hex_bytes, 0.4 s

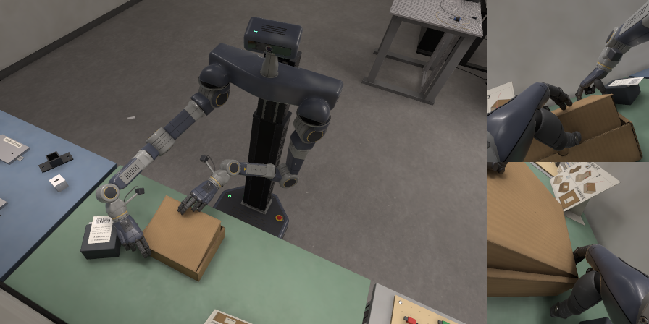R -312 1122 519, 11 99 -13, 62 -17 -77, 86, tips 15 -4 124, 22 97 125, 7 97 125, -10 40 66, -22 39 59. L -153 1050 644, -57 72 -38, 31 62 72, 50, tips 15 -15 125, 24 -79 126, 7 -80 125, -10 -40 65, -21 -39 59. Base. Camera 1174, 5 76 65, 100 -7 0

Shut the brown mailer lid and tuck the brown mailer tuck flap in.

8008008008008008001BC80080080080380B80D8008008008008008008008008008128B47ED4EC8166D87AD8008008008008008008008008007F4802801800800800800800800
